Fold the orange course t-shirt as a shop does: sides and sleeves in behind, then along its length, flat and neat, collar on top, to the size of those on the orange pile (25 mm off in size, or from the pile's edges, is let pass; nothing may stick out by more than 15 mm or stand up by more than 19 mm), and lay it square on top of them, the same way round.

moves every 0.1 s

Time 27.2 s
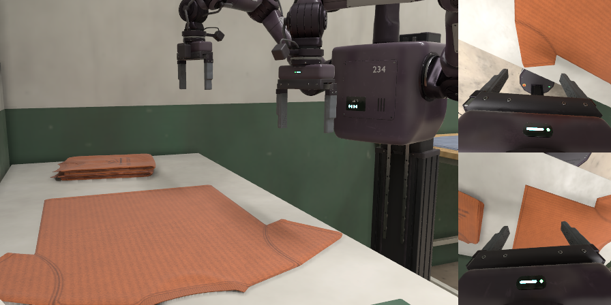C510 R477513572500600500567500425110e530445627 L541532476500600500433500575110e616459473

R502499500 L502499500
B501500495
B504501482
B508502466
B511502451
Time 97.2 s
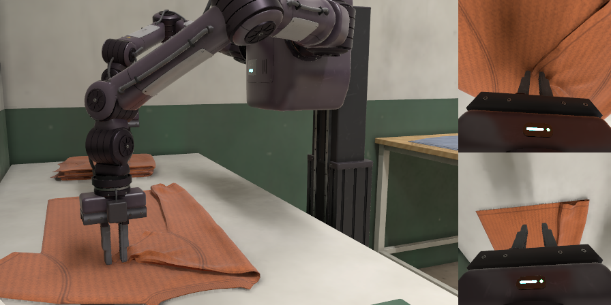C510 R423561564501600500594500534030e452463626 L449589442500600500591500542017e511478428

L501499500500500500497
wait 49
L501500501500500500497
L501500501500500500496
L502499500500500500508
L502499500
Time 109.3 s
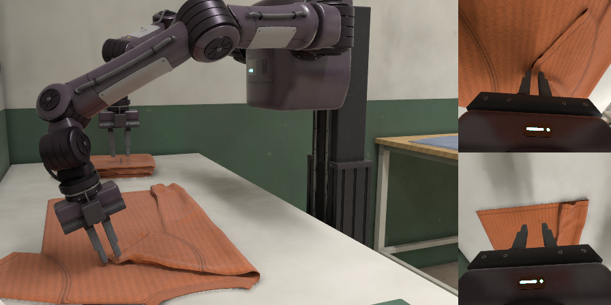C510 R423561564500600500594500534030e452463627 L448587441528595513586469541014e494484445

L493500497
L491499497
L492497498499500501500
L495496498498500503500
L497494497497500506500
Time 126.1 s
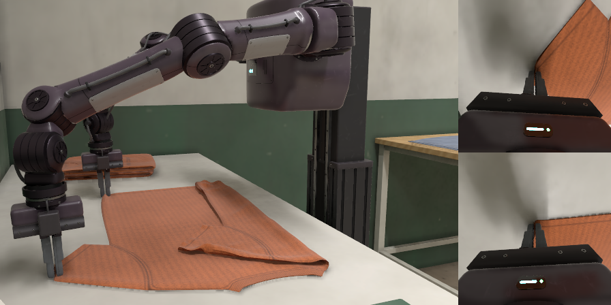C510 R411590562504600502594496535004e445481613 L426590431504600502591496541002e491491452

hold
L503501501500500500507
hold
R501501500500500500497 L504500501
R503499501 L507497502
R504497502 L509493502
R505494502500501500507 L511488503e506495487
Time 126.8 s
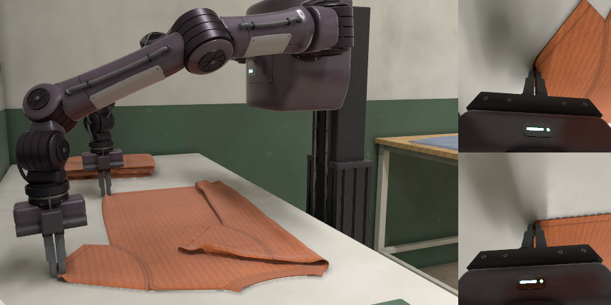C510 R412590562504600502594496535003e445481614 L427589431504600502591495541003e492488449

R506492502500501500507 L513484504500501500500e508493485
R507492502500500500507 L515483505e510488484
R508492502500500499507 L515483505
R509491503 L516482506
R508490503500500500500 L517481506500501499500
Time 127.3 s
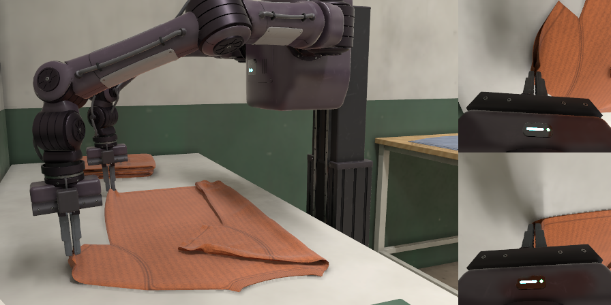C510 R415586564505600502594495534004e446479617 L434580434504600502592496540003e500481437

R509490503 L518480507500501500500e513484487
R510490503500500501500 L519480507500501501500e516483485
R510490504499500501500 L521479507
R509490504499500501500 L521479507500501501500
R510491505500500501500 L521479507
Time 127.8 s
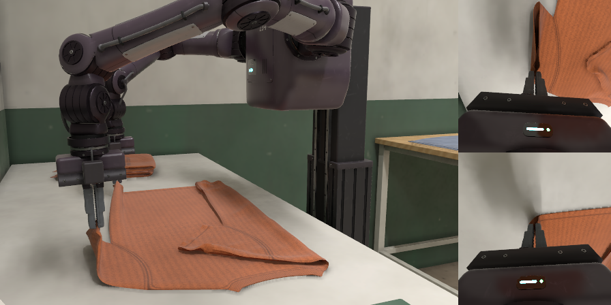C510 R420580565503600501594497534004e449476623 L444569437503600501592497538003e511472428

R510491504500500502500 L521479508500501501500
R510491504 L522480508
R510491504499500501500e504494507 L522481508499501501500
R510492504499500501500 L522482508e516487494
R510493504500500502500 L522484507500501501500
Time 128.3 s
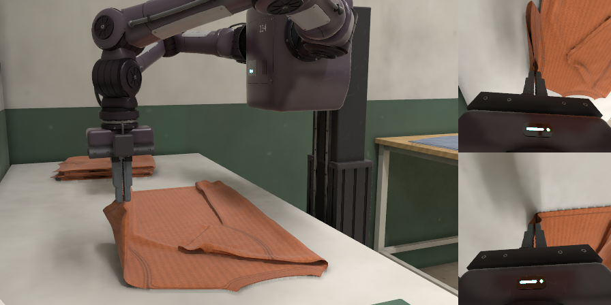C510 R425576567501600500594499534004e451473629 L456559441500600500593500537003e523466422

R510494503500500502500 L521485507500501502500
R509494503499500502500 L520487508499501502500e516492495
R509494503499500503500 L519488507499500502500e515488497
R508496504499500503500 L519489507499500502500e515491497
R508496503499500502500 L519490507499501502500
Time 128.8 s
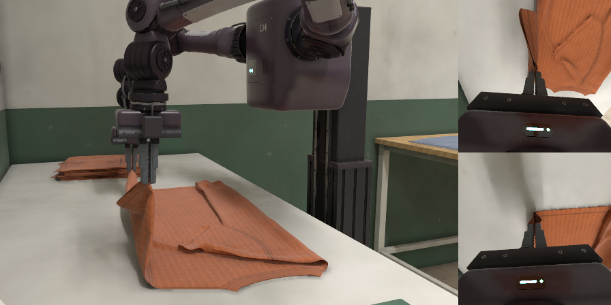C510 R429573569496600499594504534004e454473634 L465552445497600499593504536003e534461418

R507496503499500502500 L517492506499501502500
R507497502 L515493505
R506498502500500502500 L514494505500500502500
R505498502 L512495505
R505498502499500501500 L511495504499500501500
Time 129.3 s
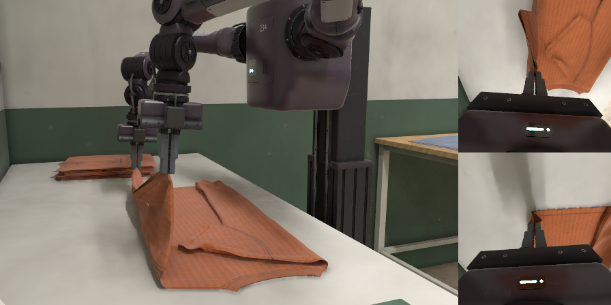C510 R432572570493600498594508534004e456473637 L473548448493600498593508535003e543462416

hold
hold
hold
hold
hold
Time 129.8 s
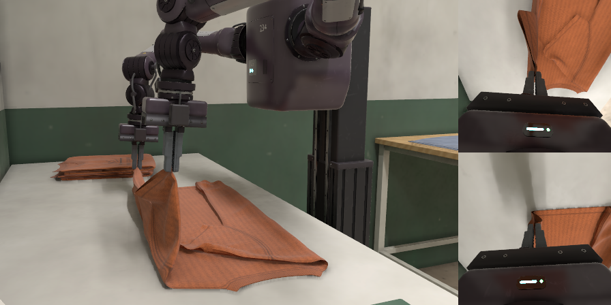C510 R433571570492600497594508534004e457473638 L475548448492600497593508535003e543462416

R502499501
hold
hold
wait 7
R500499500
R499499500 L499499500 B498500500
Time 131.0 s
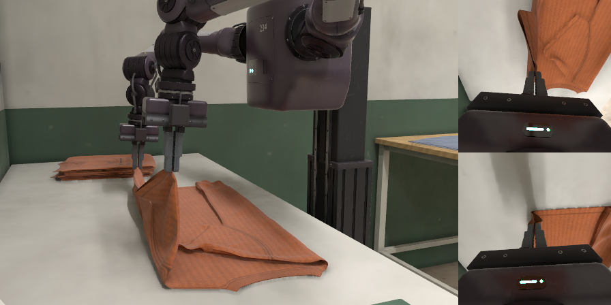C510 R433571570492600497594508534004e457473638 L475548449492600497593508535003e543462416

R498500499 L498499499 B497500500
R497500499 L497499499 B495500500
R496499499 L496499499 B494500500
R494499498 L495499498 B493500500
R493499498 L494499498 B492500500
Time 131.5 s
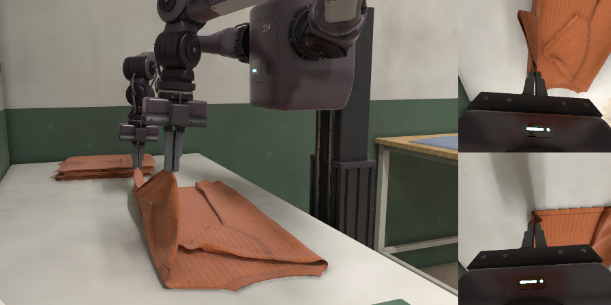C510 R433571570492600497594508534004e459473637 L475547449492600497593508535003e544462417

R493499497 L492500497 B491500500
R492499497 L491499497500501501500 B490500500
R490499497 L490499497 B489500501
R489499497 L490499497500500500500 B488500501
R489499496 L489499496 B487500500
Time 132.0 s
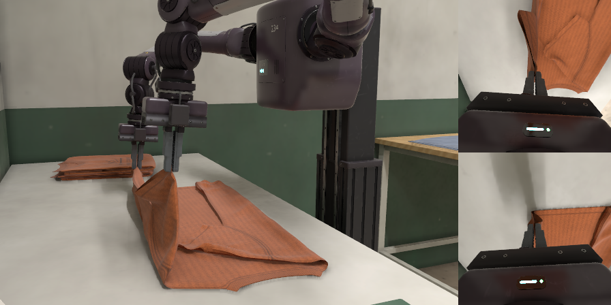C510 R433571570492600497594508534004e462473636 L475548448492600497594509534003e546461420

R489500496 L489500496 B486500500
R488500496 L488500496 B486500500
R487499496 L487499496 B485500500
R486499496 L486499495e486495506 B485500500
R486499495 L486499495 B484500501
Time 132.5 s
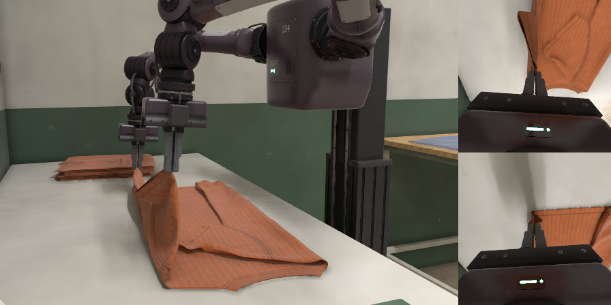C510 R433572570493600497594508534004e467473634 L475548449492600497594508534003e548460425

R486499495500500501500 L485499495 B484500501
R486499495 L485499495 B483500500
R486499496e494497486 L486499495 B484500500
R486499496 L486499496 B484500500
R485499495 L485499495 B483500500
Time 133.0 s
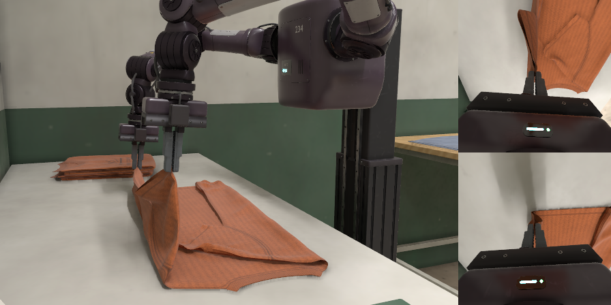C510 R433571570492600497594509534004e473472631 L475548448492600497594508534003e550459431

R485500495 L485499495 B483500500
R486499495 L486499495 B484500501
R487498496 L487499495 B484500501
R486499496 L487499495 B484500500
R487499496 L487499496 B485500500
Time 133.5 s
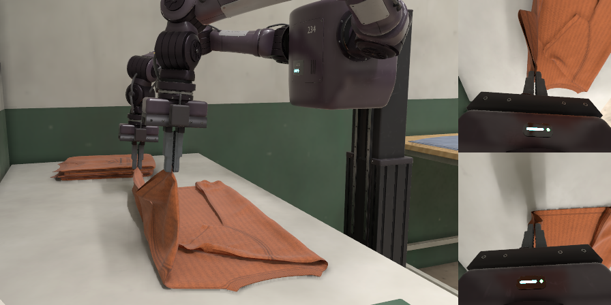C510 R433571570492600497593509534004e479472628 L475548448492600497593508535003e552460437

R488499496 L488499497 B486500500
R488499496 L488499496 B487500500
R489499496 L489499496 B488500500
R490499496 L490500497 B488500500
R491499497 L491500497 B489500500
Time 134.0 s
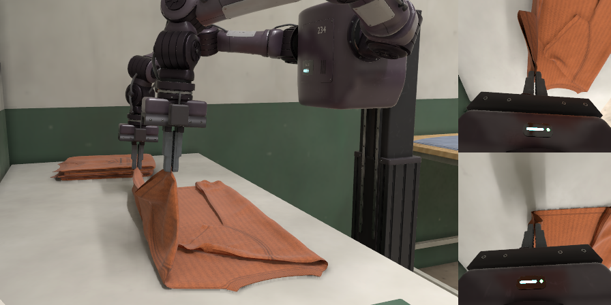C510 R433571570492600497593509534004e484473625 L475548449492600497593508535003e553460443

R493499498 L492499497 B490500500
R494499498 L493498497 B491500501
R494500498 L494499498 B492500501
R495499498 L495499499 B494500500
R496499499 L496500499 B495500500
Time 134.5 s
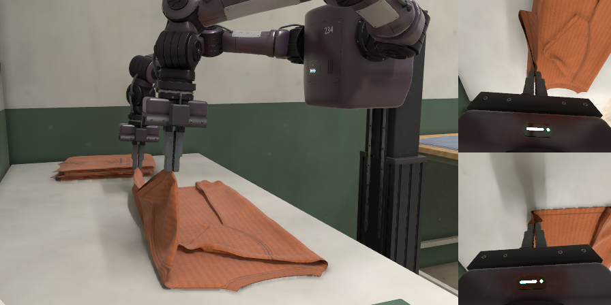C510 R433571570492600497593509535004e487474622 L475547448492600497593508535003e554461448

R497499500 L497500499 B496500500
R499500500 Le495499505 B497500500
R500499500 L501499500
hold
hold
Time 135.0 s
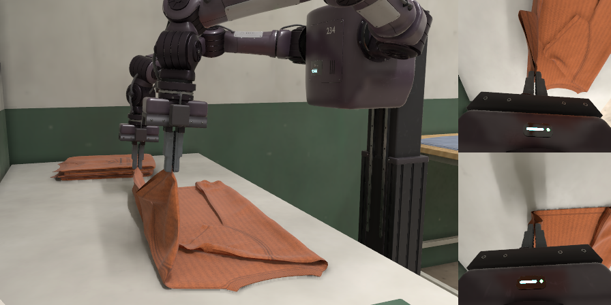C510 R433571570492600497593509535004e488474622 L475548448492600497593509535003e554460449

hold
hold
hold
hold
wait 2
R503500501500500501500 L505500502500500501500
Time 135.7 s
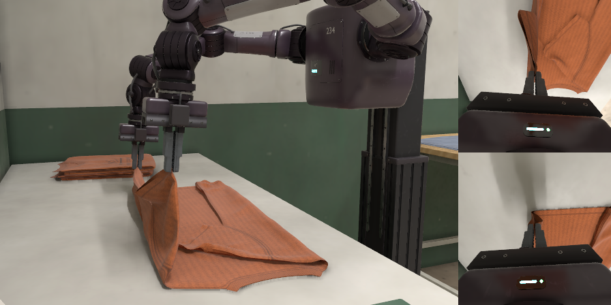C510 R433571570492600497593509535004e488474622 L475548448492600497593508535003e554460449

R505500502499500502500 L510501504499500502500
R506499502499500503500 L513501505499501504500
R507500503499500504500 L514501505499501504500
R508501503498500505500 L516503505498501504500
R508501503498500505500 L517505506498501505500
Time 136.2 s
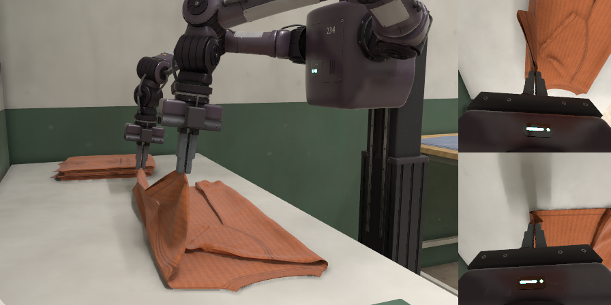C510 R436572571485599495593516534004e490474628 L482549451486599495593515533003e563460443

R508502504498500505500 L517506507498501505500
R508502504498500505500 L517506506498501505500
R508503504498500505500 L518509507499501506500
R508504503498500506500 L518511507499501506500
R509505503498500507500 L518514507498501505500
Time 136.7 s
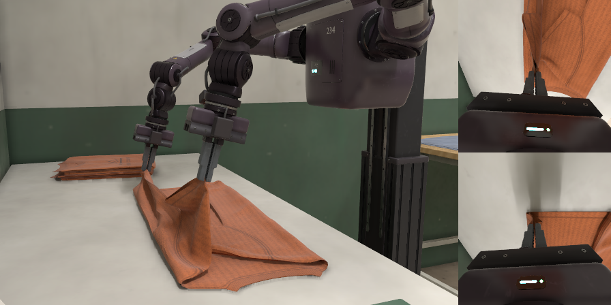C510 R440574573476597491590526534004e492475637 L491554454475597492592526531003e575464436

R508505504497500507500 L518516507498501505500
R507506503497500506500 L518518507498501506500e516508493
R507506503498500507500 L519519507498501506500e515508494
R508506503498500507500 L518518507499501506500
R508506503497500507500 L518518507499501506500
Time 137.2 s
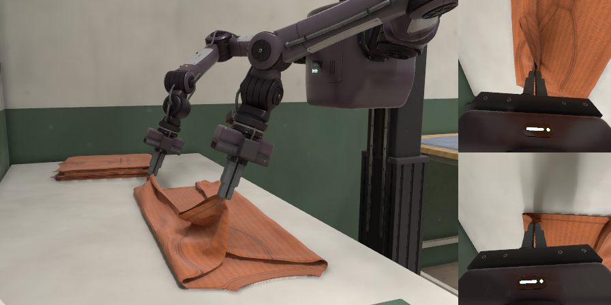C510 R443577574464593487587538532004e496477644 L499563458466593489589536528003e584469432

R507506503497500506500 L518517506498501506500e517519494
R507506503497500506500 L517516506498501505500
R507505503498500506500 L517514506499501505500
R507505503498500506500 L516513507499501505500e517514497
R506504502498500506500 L516513506499501505500e518514498
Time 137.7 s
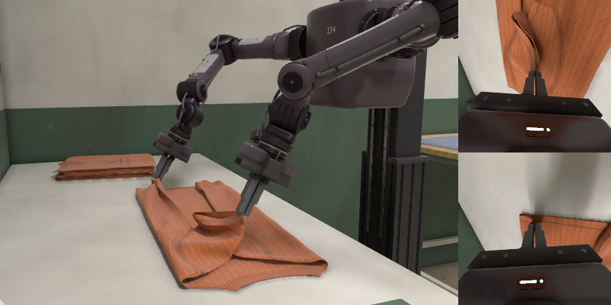C510 R447581576453587483581550530004e499480650 L509573461456589487585546525003e595477430

R506504502498500505500e502503504 L515512505499501504500e517512498
R505504502498500505500e502502504 L513510505499501504500
R505503502498500504500e504506506 L511510505499501504500
R505503502499500503500e505510505 L510509504499501503500
R503501502499500503500 L509506503499501502500e509506500
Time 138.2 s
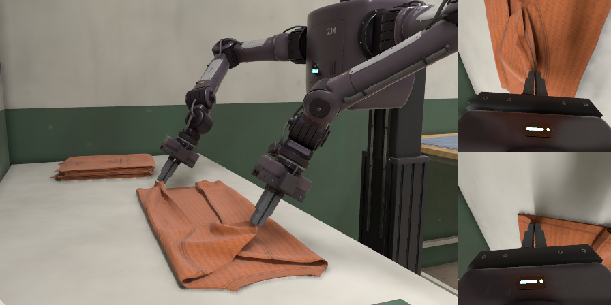C510 R450583577446582480577557528004e502483654 L516579464450585486582552523003e603482429

R502501502 L505503502
R501500501500500501500
hold
R501500500
hold
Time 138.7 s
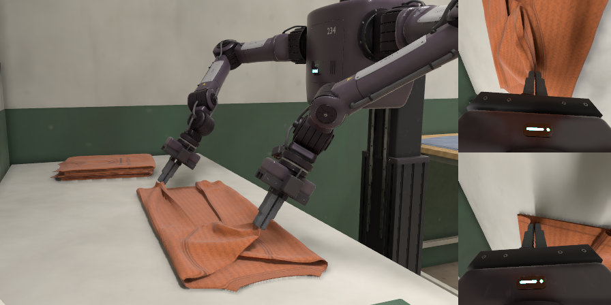C510 R450584577445581480576559528004e502484655 L517580464449585486582553522003e605483429

hold
hold
L502500500500500501500
R501500501499500501500 L504502500500499501500
R502501501499500502500 L506503500500499502500
R503502502499500502500 L507504500499499502500
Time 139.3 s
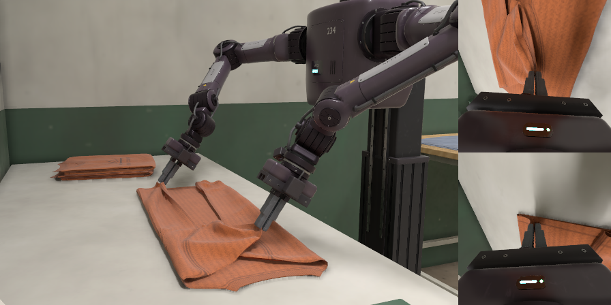C510 R450584577444580479575560528004e503484655 L518581464448584486581554523003e606484430

R503502502499500502500 L508505499499498502500
R503502502499500503500 L508505499499498503500e510506501
R503502501 L508504499499498503500
R502502501500500502500 L508504499499498502500
R501501501500500502500e501505501 L506503499499499502500
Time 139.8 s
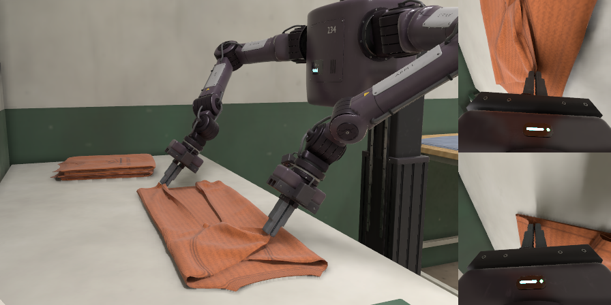C510 R451585577441577478573563527004e503485656 L522584463445582482578558525003e611486430

R501501501499500502500e503506504 L505503500
R502500501 L503501500500499501500
hold
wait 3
R501499500500500500515 L501499501500500500514
R501499500500500500508 L501499501500500500509
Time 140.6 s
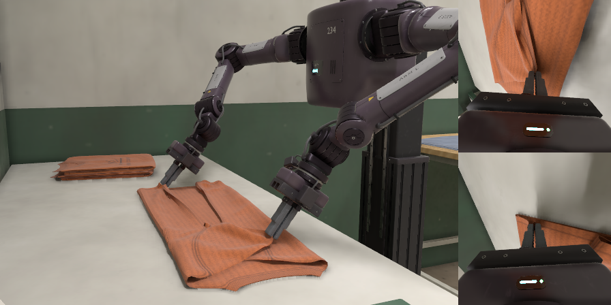C510 R451586578439576478572565526004e504487657 L523585463444581481577559525003e612486430

hold
L501499500
hold
R500500501500500500497
hold
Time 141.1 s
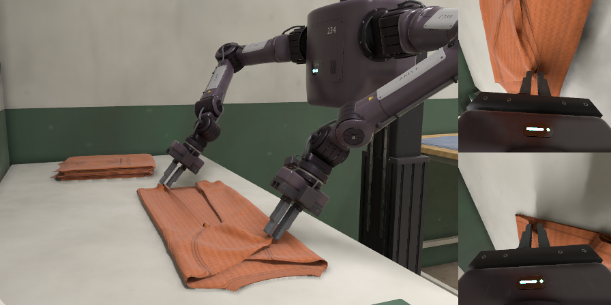C510 R451586578439576478572565526012e504487657 L523585463444581481577559525012e612486430

hold
R505499502 L504500502
R512500504 L510500504
R517501506500500500496 L515499505
R519500507e510505510 L516499505
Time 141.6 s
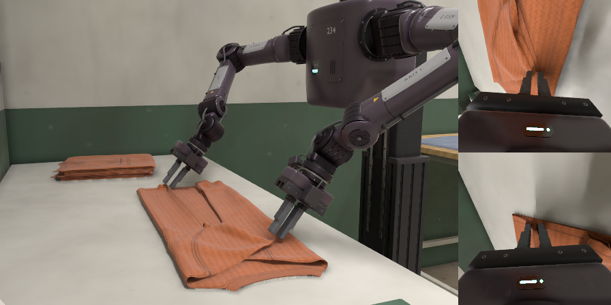C510 R454586579439576478572564526016e506487659 L525585464444581481577559525012e615486431

R518500507e511506511 L515498505501500499500
R515500506501500498500 L512497504501500497500
R512497504501500496500 L509493503501501495500
R510492503502500494500 L507489503502500494500
R510488504503500492500 L507487503503500493500
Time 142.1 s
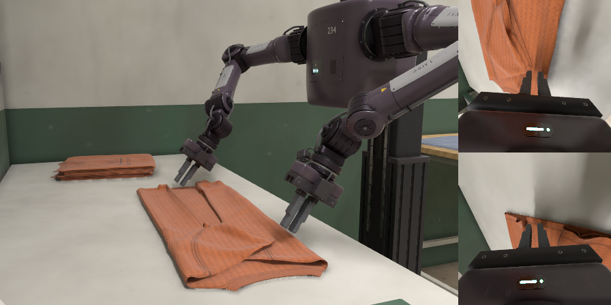C510 R463585582444580479575560528012e510487663 L532581467450585484581553526012e620484432

R509485503503500492500 L506486502502501493500
R507485503503501492500 L504487502502502492500
R504486502503502491500 L502488502502502492500
R502487501503503490518 L500488501502503492518
R502487501503505490500 L499489501502503492500
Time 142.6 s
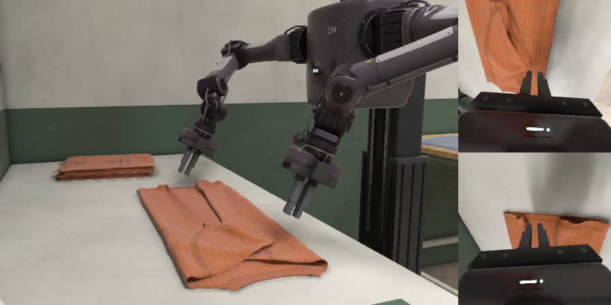C510 R466577583458589485585545528012e508484662 L534574467462592489588540525012e616483431

R503487502503505491500 L498489501501503492500
R503488502503505491500 L497489502501504493500
R503489502502505491500 L496490502502503493500
R502489501502504492500 L495491501502503493500
R502490501502503493500 L493491501501503494500
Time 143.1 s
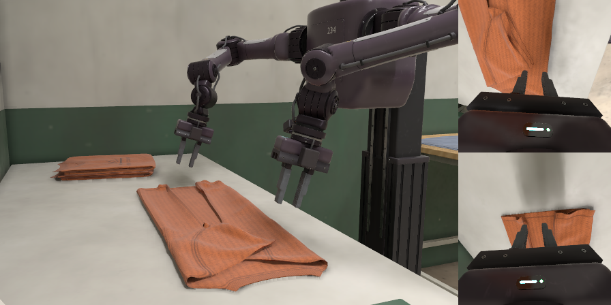C510 R467571584472596493593529522030e504481657 L531569468474596494594527521030e606481429

R502490501502503493500 L493492501501502494500
R502491502502504494500 L493492501501502495500
R503493501502503495500 L494494501501502496500
R502495501501502496500 L496496501501501497500
L499497500
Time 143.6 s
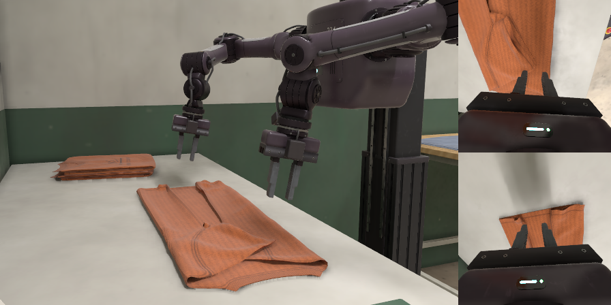C510 R468567584482598497597518517030e501479654 L528566468483598497597518518030e598479429

hold
hold
R501499500
B500498502
B499492507
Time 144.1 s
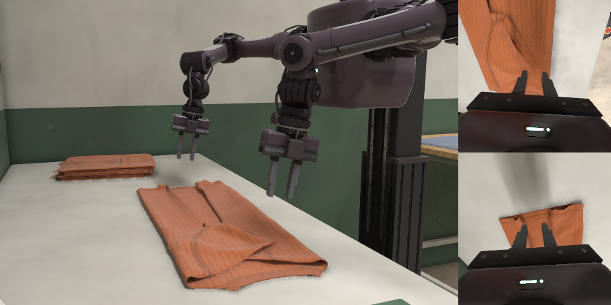C510 R468567584483598497597517517030e501479654 L528565468483598497597517518030e598479430

B498483515
B497473524
B496464531
B496457537
B496451543
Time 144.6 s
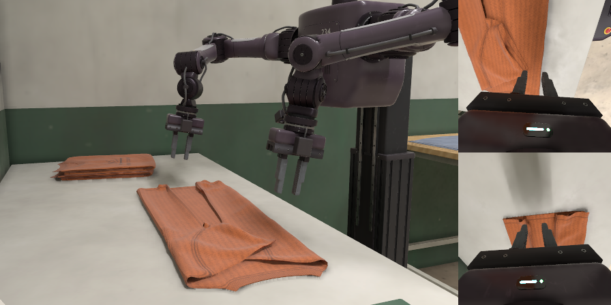C510 R462566587483598495595518527030e488479660 L533565477483598495595518527030e607479446

B496445548
B496441552
B496438555
L500499502 B495436557
B495435557
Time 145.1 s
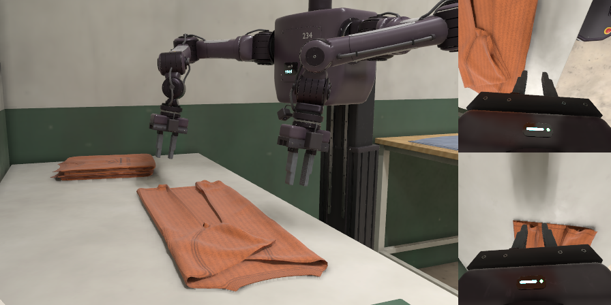C510 R449567590484598492587517545030e460479666 L541565497484598492587517546030e620479481

B496436556
B496439553
B496443551
B496448547
B496453542
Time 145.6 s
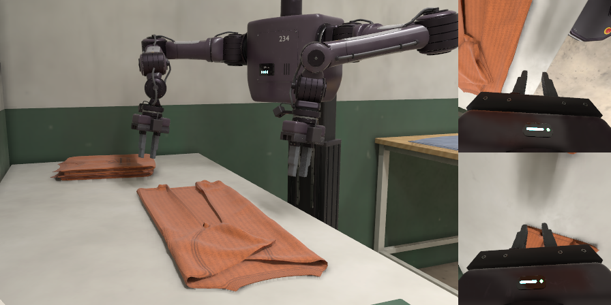C510 R436567591487598489577517562030e432479667 L544565518487598489576517562030e625479518

B496460535
B497468528
B498477521
B498486513
B499494505
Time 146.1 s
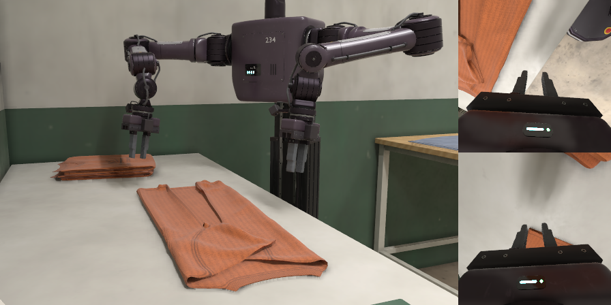C510 R429567590488598488570517569030e418479666 L544565529488598488570517570030e625479537

hold
hold
hold
hold
hold
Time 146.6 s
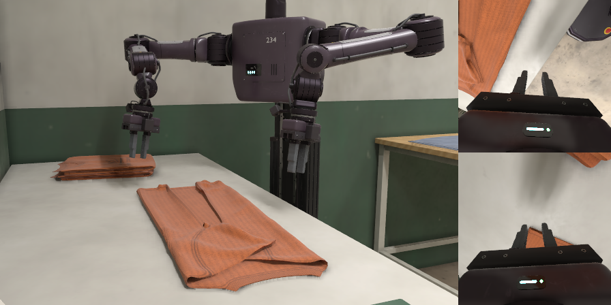C510 R430567590488598488570518569030e418479666 L545565528488598488570517570030e625479537

R501500500500497500510 L495500507500497500510
R503501498500494500500 L490501512500494500500
R503502497501492500500 L487502516501493500500
R503502497501491500500 L485503518501492500500
R504502497501491500500 L483503520501490499500
